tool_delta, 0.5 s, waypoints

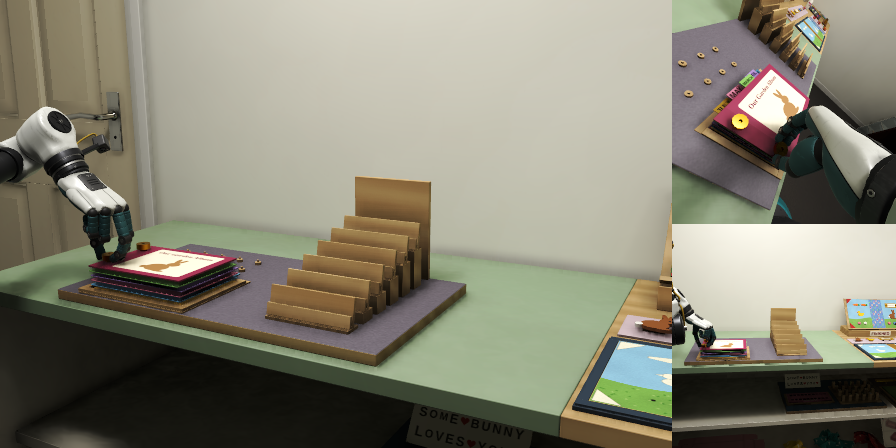R -383 321 1199, -1 100 0, 88 0 -47, 19, tips 14 29 125, 24 62 125, 6 64 125, -10 41 59, -22 40 54. Base. Camera 400, 0 23 97, 100 1 0

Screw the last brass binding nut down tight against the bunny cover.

R495500501499500373512t500494499i500508500m500505501r500500502l501498503 B500500500
